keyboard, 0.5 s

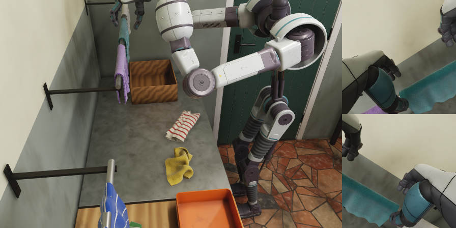R -213 462 1472, -29 96 -3, -95 -29 -9, 64, tips 21 16 153, 30 100 155, 6 100 155. L -200 463 1279, -27 96 -3, 96 27 10, 64, tips 21 -16 153, 30 -100 155, 6 -100 155. Base. Camera 1913, 0 60 80, 100 1 0

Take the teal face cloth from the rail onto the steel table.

R> a22 f19 s2 i1 l6 L> a21 f22 s3 i1 l5
